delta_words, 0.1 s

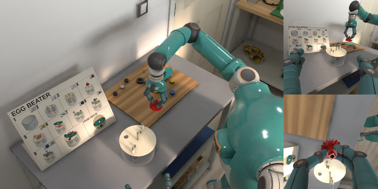R 63 982 901, 2 100 -2, 90 -3 -44, 13, tips 0 -15 144, 12 15 146, -12 15 146. L 23 973 504, -33 7 94, 94 0 33, 126, tips 0 75 145, 12 -74 147, -12 -74 147. Base. Camera 1170, 0 72 70, 100 0 0

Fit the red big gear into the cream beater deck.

R left 27 up 12 near 45 cw 8 close 13t500519491i500485494m500485494 L right 1 B500500500
